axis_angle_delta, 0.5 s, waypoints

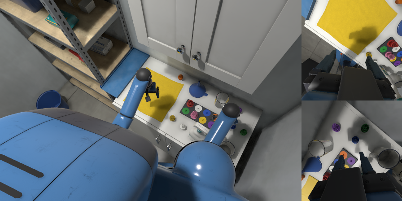R 416 -446 156, 14 -20 -97, -95 -31 -7, 48. L 536 12 211, 0 0 -100, 0 -100 0, 94. Base. Camera 39 -152 1246, 40 13 -91, 7 -99 -11

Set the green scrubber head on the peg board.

right position: -3.3 -11.3 -9.5; rotation: 0.08 0.84 -0.54 5.2
left position: 0.0 0.0 0.0
base: 0.0 0.0 0.0
